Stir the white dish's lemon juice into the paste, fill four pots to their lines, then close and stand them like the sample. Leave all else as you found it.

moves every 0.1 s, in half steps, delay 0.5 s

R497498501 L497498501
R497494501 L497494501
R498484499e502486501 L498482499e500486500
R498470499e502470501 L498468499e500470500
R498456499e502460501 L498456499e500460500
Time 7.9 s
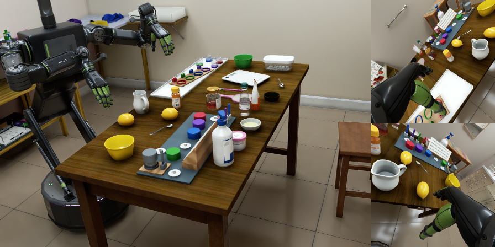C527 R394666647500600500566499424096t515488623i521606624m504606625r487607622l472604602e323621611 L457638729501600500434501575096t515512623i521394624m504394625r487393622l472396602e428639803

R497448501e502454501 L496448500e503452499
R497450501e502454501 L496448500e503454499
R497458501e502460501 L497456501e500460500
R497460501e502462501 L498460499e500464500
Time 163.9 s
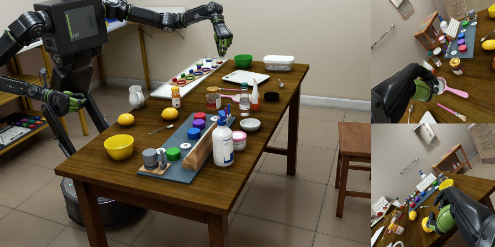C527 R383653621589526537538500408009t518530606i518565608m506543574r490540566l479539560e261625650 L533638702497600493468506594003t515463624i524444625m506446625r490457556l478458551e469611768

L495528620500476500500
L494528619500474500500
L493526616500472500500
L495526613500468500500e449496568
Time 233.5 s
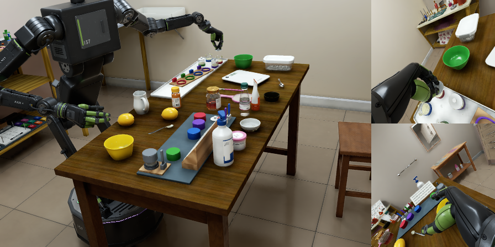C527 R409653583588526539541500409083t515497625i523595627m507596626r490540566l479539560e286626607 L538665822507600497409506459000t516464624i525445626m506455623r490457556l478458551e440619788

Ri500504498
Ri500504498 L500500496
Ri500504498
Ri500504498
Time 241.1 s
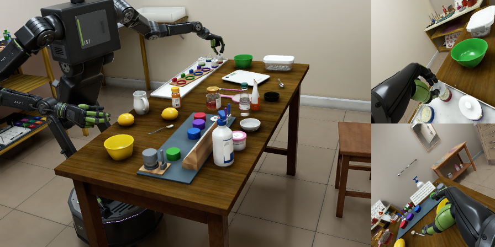C527 R409653582588526539541500409084t515497625i524595627m507596626r490540566l479539560e286626607 L539675830521598501412519456016t515468624i524438625m506438625r491460566l479461559e443624784

Ri501504498 L500502496
Ri501505498 L500504496501500498500
Ri501505498
Ri500505498
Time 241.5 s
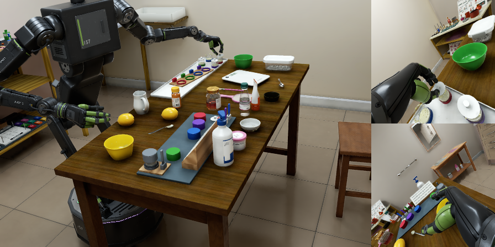C527 R409653582588526539541500409083t515497625i523595627m507596626r490540566l479539560e286626607 L539675829534594505416533457016t515468624i524438625m506438625r490460566l479461559e436629782

Ri500504498
Ri500504498
Ri500504498 L501496498
Ri501504498
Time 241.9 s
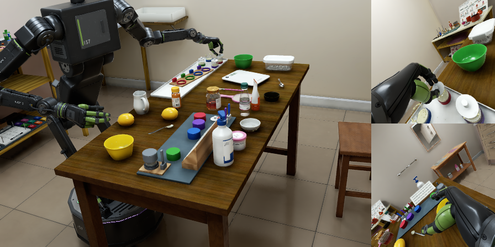C527 R409653582588526539541500409083t515497625i524595627m507596626r490540566l479539560e286626607 L539676829538592506417537457016t515468624i524438625m506438625r490460566l479461559e434632781

Ri501504498 L501498498
Ri501504498 L501502498
Ri500504498 L503506499
Ri500504498 L503508499
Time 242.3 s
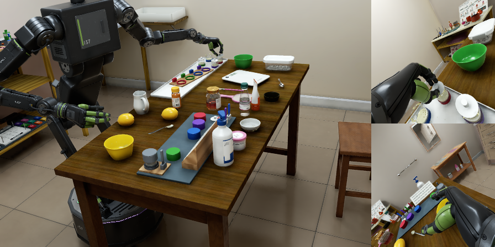C527 R409653583588526539541500409083t515497625i523595627m507596626r490540566l479539560e286626607 L539676829538592506417537457016t515468624i524438625m506438625r490460566l479461559e434632781

Ri500504498
Ri500505498
Ri500505498
Ri501505498
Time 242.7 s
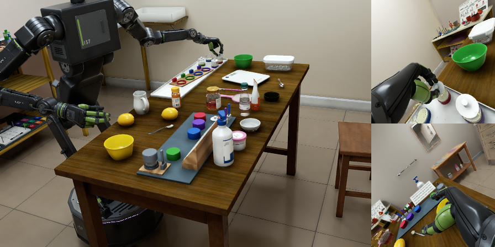C527 R409653583588526539541500409083t515497625i524595627m507596626r490540566l479539560e286626607 L539677829538592506417536457016t515468624i524438625m506438625r490460566l479461559e434632781

Ri501504498
Ri501504498
Ri500504498
Ri500504498
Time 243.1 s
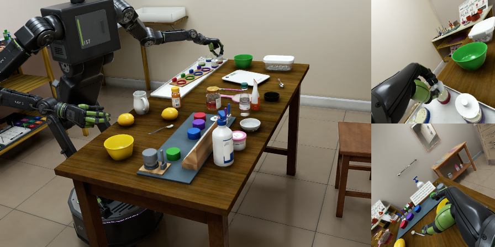C527 R409653583588526539541500409083t515497625i523595627m507596626r490540566l479539560e286626607 L539678829538592506417537457016t515468624i524438625m506438625r490460566l479461559e435631781

Ri500504498
Ri500504498
Ri500504498
Ri501504498
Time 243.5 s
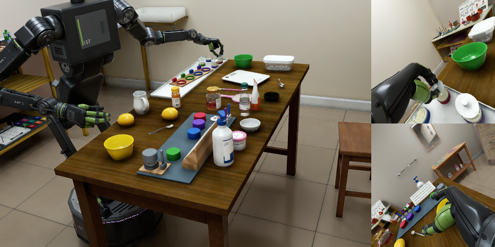C527 R409653583588526539541500409083t515497625i524595627m507596626r490540566l479539560e286626607 L539678829538592506417537457016t515468624i524438625m506438625r490460566l479461559e435632781

Ri501505498
Ri501505498 Lt500497500i500503500m500503500
Ri500505498 Lt500496500i500505500m500504500
Ri500504498 Lt500496500i500505500m500504500
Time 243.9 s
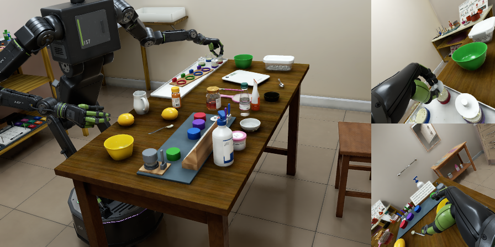C527 R409653583588526539541500409083t515497625i523595627m507596626r490540566l479539560e286626607 L539678829538592506417537457016t515468624i524438625m506438625r490460566l479461559e435632781

Ri500504498 Lt500496500i500505500m500504500
Ri500504498 Lt500496500i500501500m500504500
Ri500504498 Lt500501500m500505500
Ri501504498 Lm500505500
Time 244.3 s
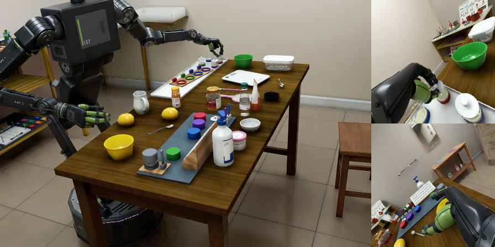C527 R409653583588526539541500409084t515497625i524595627m507596626r490540566l479539560e286626607 L539678829538592506417537457013t515467624i524439625m506439625r490460566l479461559e435632781

Ri501504498 Lt500499499i500502499m500502500
Ri501504498 Lt500493498i499504499m500501499r500500499
Ri500504498 Lt501488497i499506498m500502498r500500497l500500498
Ri500504498 Lt501490497
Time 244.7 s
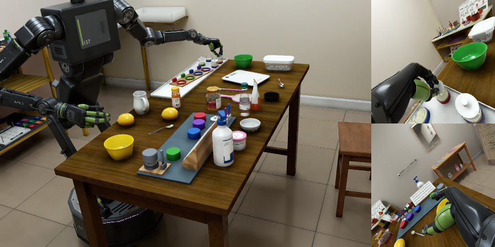C527 R409653582588526539541500409084t515497625i523595627m507596626r490540566l479539560e286626607 L539678829538592506417537457006t515464625i524442626m506444625r490460566l479461559e435632781

Ri500505498 Li499506498m500503498r500500497l501500497
Ri500505498 Lr500500497
Ri500505498 Li498507498m500502499l501499498
Ri501504498 Lt501491498r500500497l500500498
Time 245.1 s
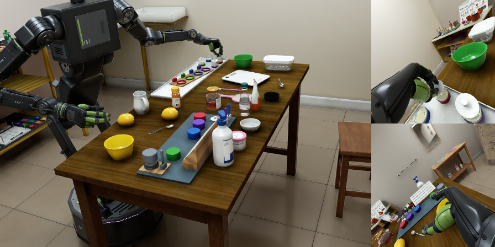C527 R409653583588526539541500409083t515497625i524595627m507596626r490540566l479539560e286626607 L539678829538592506417537457004t515464624i524443626m506447625r490460566l479461559e435632781

Ri501504498 Ll500500498
Ri501504498 Li499508497r500499497l500500498
Ri500504498 L502494497t502491497r500499497l500499498
Ri500504498 L502490497i498508497l500499498
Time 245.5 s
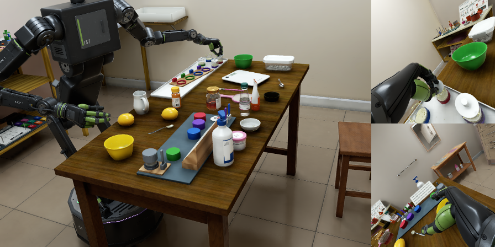C527 R409653583588526539541500409084t515497625i523595627m507596626r490540566l479539560e286626607 L539678829538592506417537457002t515462624i524442626m506448624r490460562l479461556e435632781

Ri500504498 L503488499t502490496r500499498
Ri500504498 L503488499500500504500l500499499
Ri500504498 L501488498498500511500i498508497r500499499l500499499
Ri501504498 L502488497497500517500i498509497r500498499
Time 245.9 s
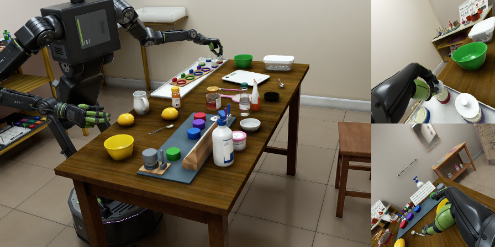C527 R409653583588526539541500409084t515497625i524595627m507596626r490540566l479539560e286626607 L539678829538592506417537457002t515462624i524443626m506448624r490459559l479460553e435632781

Ri501505498 L502490497495500520500t503489497
Ri501505498 L501492498494500522500
Ri500505498 L501490498494500522500
Ri500504498 L502490497494500522500
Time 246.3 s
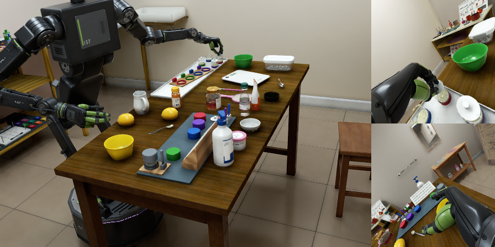C527 R409653583588526539541500409083t515497625i523595627m507596626r490540566l479539560e286626607 L540676829536593505416534457002t515462624i524443626m506448624r490458556l478459551e436631781

Ri500504498 L502492497496500519500
Ri500504498 L502494497498500515500
Ri500504498 L499496497499500509500
Ri501504498 L499496497500500504500
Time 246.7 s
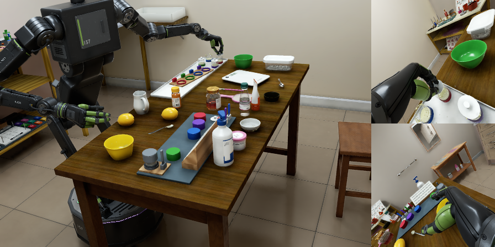C527 R409653583588526539541500409084t515497625i524595627m507596626r490540566l479539560e286626607 L539675829522598501412520456002t515462624i524442626m506448624r490457556l478458551e440626784

Ri501504498
Ri501504498
Ri500504498
Ri500504498
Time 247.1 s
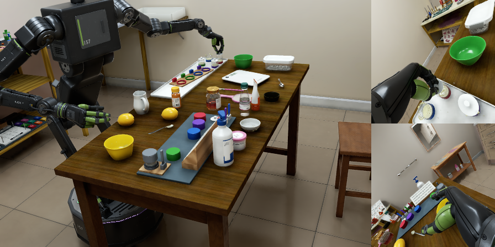C527 R409653582588526539541500409083t515497625i523595627m507596626r490540566l479539560e286626607 L539674829509600499411507456002t515462624i524442626m506448624r490457556l478458551e446620785

Ri500505498
Ri500505498
Ri500505498 Li498510496m500501500
Ri501504498
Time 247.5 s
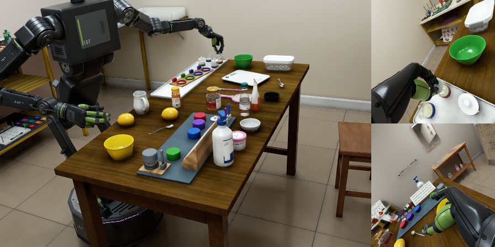C527 R409653582588526539541500409083t515497625i524595627m507596626r490540566l479539560e286626607 L539674829508600498411506456002t515462624i524442626m506448624r490457556l478458551e447620785

Ri501504498
Ri501504498
Ri500504498
Ri500504498
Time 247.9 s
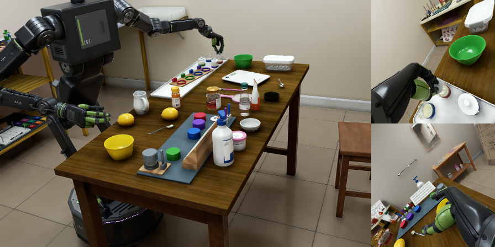C527 R409653582588526539541500409084t515497625i523595627m507596626r490540566l479539560e286626607 L539674829508600498411506456002t515462624i524442626m506448624r490457556l478458551e447620785

Ri500504498 L499500497
Ri500504498 L499504495
Ri500504498 L497508494
Ri501505498 L499508495
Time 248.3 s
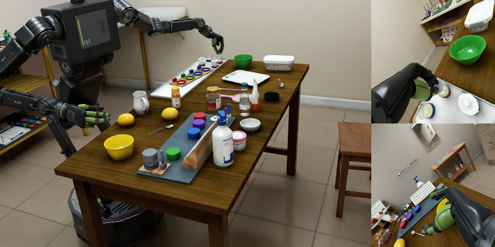C527 R409653582588526539541500409083t515497625i524595627m507596626r490540566l479539560e286626607 L539674829508600498411506456002t515462624i524442626m506448624r490457556l478458551e447620785

Ri501505498 L501508498
Ri501505498 L502508501
Ri500504498 L501506503
Ri500504498 L500508500
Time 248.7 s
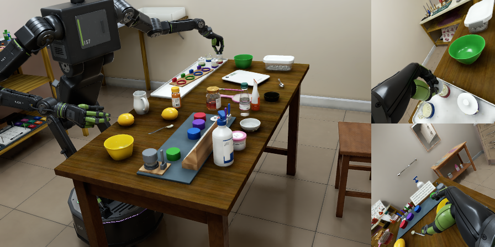C527 R409653582588526539541500409083t515497625i523595627m507596626r490540566l479539560e286626607 L539675828508600498411506456002t515462624i524442626m506448624r490457556l478458551e446620785

Ri500504498 L499508497
Ri500504498 L499510497
Ri501504498 L499514497
Ri501504498 L501498498500500500500
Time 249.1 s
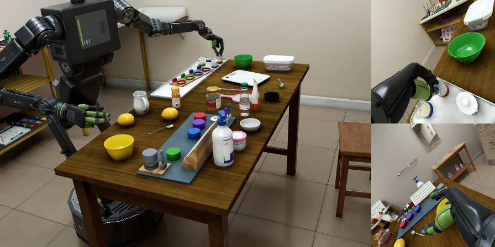C527 R409653582588526539541500409084t515497625i524595627m507596626r490540566l479539560e286626607 L539677829508600498411506456002t515462624i524442626m506448624r490457556l478458551e447621784

Ri501504498
Ri500504498
Ri500504498
Ri500505498
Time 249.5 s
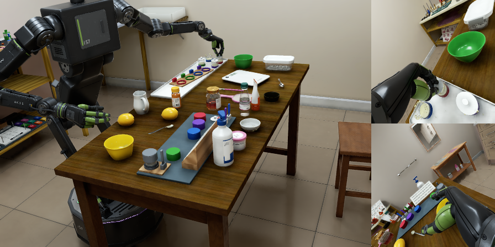C527 R409653582588526539541500409083t515497625i523595627m507596626r490540566l479539560e286626607 L539678829508600499411507456002t515462624i524443626m506448624r490457556l478458551e448621783

Ri500505498
Ri500505498
hold
Ri501504498
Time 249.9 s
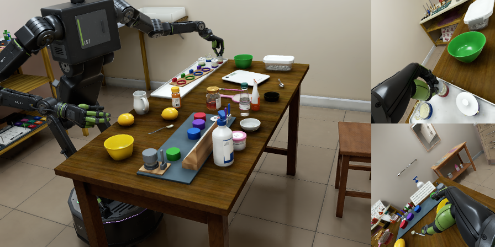C527 R409653583588526539541500409083t515497625i524595627m507596626r490540566l479539560e286626607 L539678829508600498411507456002t515462624i524442626m506448624r490457556l478458551e448621783

Ri501504498
Ri501504498
Ri500504498
Ri500504498
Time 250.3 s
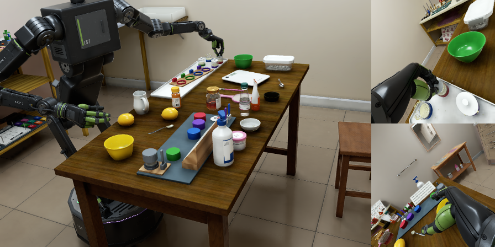C527 R409653582588526539541500409084t515497625i523595627m507596626r490540566l479539560e286626607 L539678829508600498411507456002t515462624i524442626m506448624r490457556l478458551e448621783

Ri500504498
Ri500504498
Ri500504498
Ri501504498 Lt503489496i498511496
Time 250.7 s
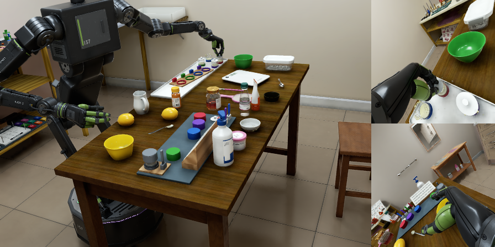C527 R409653583588526539541500409084t515497625i524595627m507596626r490540566l479539560e286626607 L539678829508600498411507456002t515462624i524442626m506448624r490457556l478458551e448621783

Ri501504498
Ri501505498
Ri500505498 L499498497
Ri500505498 Lt502494498i498506498m500501500
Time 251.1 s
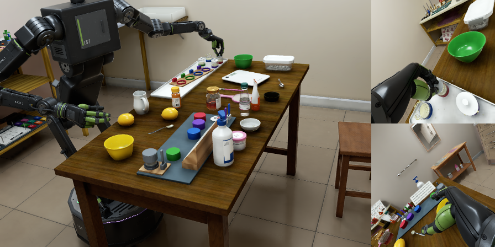C527 R409653583588526539541500409083t515497625i523595627m507596626r490540566l479539560e286626607 L539678829508600498411507456002t515462624i524442626m506448624r490457556l478458551e448621783

Ri500504498 L499494497t500499500i500501500m500501500
Ri500504498 L499492497t500502500i500498500m500498500
Ri501504498 Lt500504500i500496500m500495500
Ri501504498 Lt500507500i500493499m500489500r500501502l500501501
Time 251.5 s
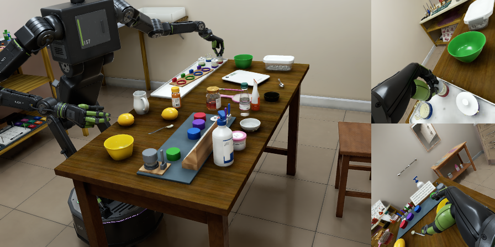C527 R409653583588526539541500409083t515497625i524595627m507596626r490540566l479539560e286626607 L539678829508600498411507456001t515461624i524443626m506448624r490457556l478458551e448621783

Ri501504498 Li499494499m500490500r500502504l500501504
Ri500504498 Li499498500r500503505l500501503
Ri500504498 Lm500498501r500501506l501501505
Ri500504498 Lr500501504
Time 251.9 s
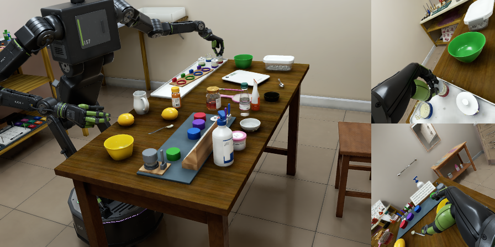C527 R409653583588526539541500409084t515497625i523595627m507596626r490540566l479539560e286626607 L539678829508600498411507456004t515463624i525441626m506447625r490457556l478458551e447621784

Ri500504498 Lr500500504l500500503
Ri500505498 Ll500500502
Ri500505498 Lr500500502
Ri501505498
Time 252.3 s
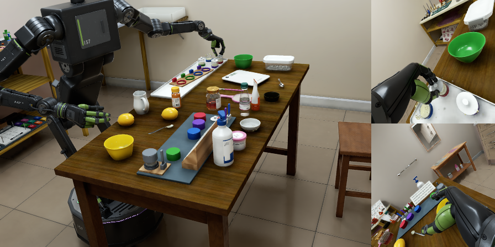C527 R409653582588526539541500409083t515497625i524595627m507596626r490540566l479539560e286626607 L539677829508600498411507456019t515470624i524435625m506436625r490460560l478460554e447621784

Ri501504498 Ll501500501
Ri501504498
Ri500504498
Ri500504498
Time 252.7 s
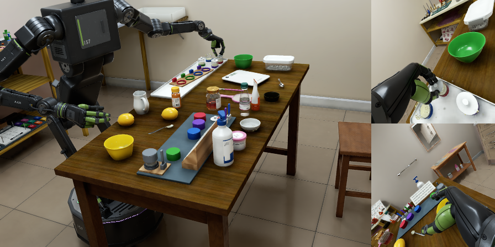C527 R409653582588526539541500409083t515497625i523595627m507596626r490540566l479539560e286626607 L539677829508600498411507456019t515470624i523436626m506436626r490460565l478460558e447621784

Ri500504498 Lt500501500
Ri500504498 L499490497
Ri501504498 L500478496
Ri501504498 L499466481
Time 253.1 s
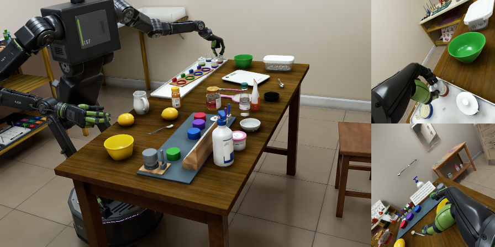C527 R409653582588526539541500409084t515497625i524595627m507596626r490540566l479539560e286626607 L539677829508600498411507456019t515470624i523436626m506436626r490460566l479460559e447621784

Ri501504498 L496460463500502500500
Ri500505498 L491458435500504500500
Ri500505498 L489460411499506502500
Ri500505498 L490464390499508502500
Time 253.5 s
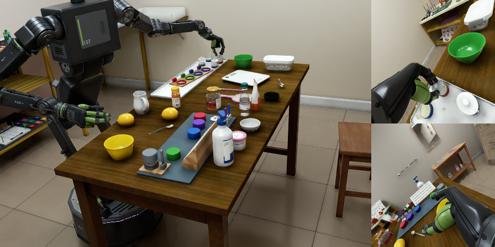C527 R409653582588526539541500409083t515497625i523595627m507596626r490540566l479539560e286626607 L539676829508600498411507456020t515471624i523436626m506436626r490460566l479460559e447621784

Ri500504498 L490470378500508500500
Ri500504498 L488472373500508500500
Ri501504498 L488472373499510502500
Ri501504498 L488474373499510502500
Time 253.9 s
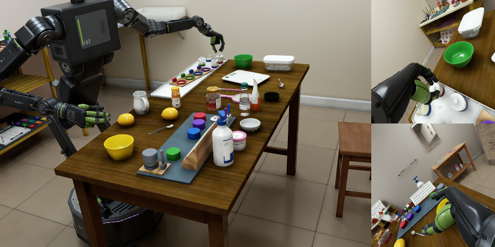C527 R409653583588526539541500409083t515497625i524595627m507596626r490540566l479539560e286626607 L538668819509600498410507458020t515471624i523436626m506436626r490460566l479460559e441621786

Ri501504498 L487482370499512502500e503506495
Ri500504498 L487488370497514501500e510504494
Ri500504498 L489494371497514501500
Ri500504498 L489498371499514502500
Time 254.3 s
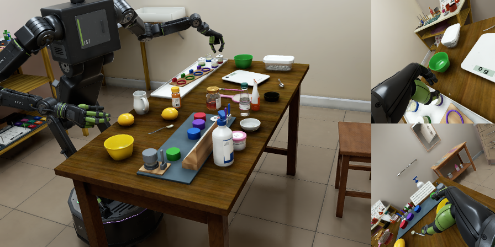C527 R409653582588526539541500409083t515497625i523595627m507596626r490540566l479539560e286626607 L535662794509600498408507463020t515471624i523436626m506436626r490460566l479460559e433626786

Ri500504498 L486500372500516500500
Ri500505498 L486500372500518500500
Ri501505498 L488500373499518502500e547498483
Ri501505498 L489500371499518502500e556494479
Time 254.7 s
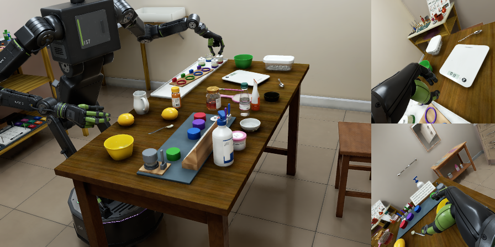C527 R409653582588526539541500409083t515497625i524595627m507596626r490540566l479539560e286626607 L532658766508600497405507471020t515471624i523436626m506436626r490460566l479460559e433628784

Ri501504498 L488500373500520500500
Ri500504498 L486500372500524500500
Ri500504498 L486500372499526502500
Ri500504498 L486500372497526501500
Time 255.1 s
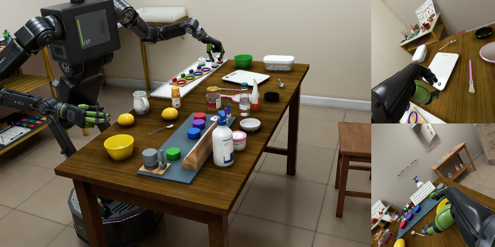C527 R409653582588526539541500409083t515497625i523595627m507596626r490540566l479539560e286626607 L530659742508600497402507481020t515471624i523436626m506436626r490460566l479460559e439630781

Ri500504498 L486500372498528499500
Ri500504498 L486502372500528500500
Ri501504498 L486502372499528502500
Ri501504498 L486500372497528501500
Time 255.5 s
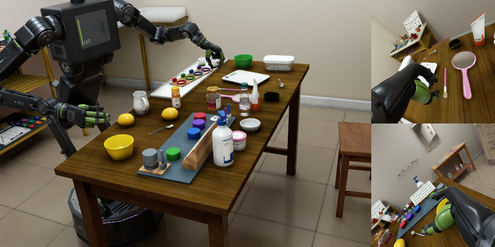C527 R409653582588526539541500409084t515497625i524595627m507596626r490540566l479539560e286626607 L527659715507600496400507496020t515471624i523436626m506436626r490460566l479460559e452629775

Ri501505498 L485500374498526499500
Ri500505498 L485500374498526499500
Ri500505498 L486500372499528502500
Ri500504498 L486506376500528500500
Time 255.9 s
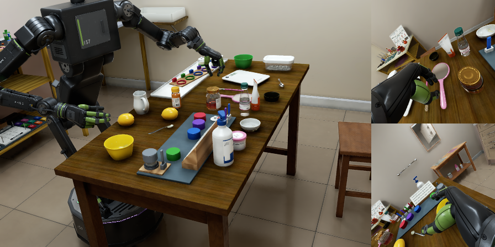C527 R409653582588526539541500409083t515497625i523595627m507596626r490540566l479539560e286626607 L524659688506600495401507516020t515471624i523436626m506436626r490460566l479460559e464634760

Ri500504498 L487514384498526499500
Ri500504498 L489532399498526499500
Ri501504498 L491550421497526501500
Ri501504498 L493566445497522501500
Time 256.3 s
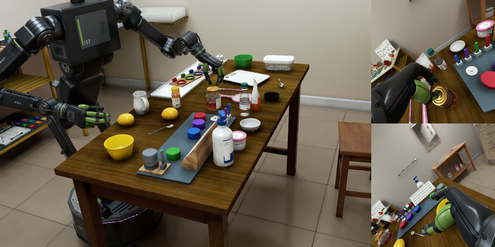C527 R409653582588526539541500409084t515497625i524595627m507596626r490540566l479539560e286626607 L521660656504600494407506537020t515471624i523436626m506436626r490460566l479460559e470639739

Ri501504498 L496572467498516499500
Ri500504498 L498560487498508499500
Ri500504498 L498540499
Ri500504498 L498520503
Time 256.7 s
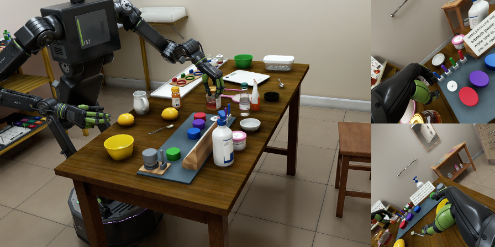C527 R409653582588526539541500409084t515497625i523595627m507596626r490540566l479539560e286626607 L519663634503600494415506553020t515471624i523436626m506436626r490460566l479460559e472640720

Ri500505498 L498508503
Ri500505498 L501502503
Ri501505498
Ri501504498
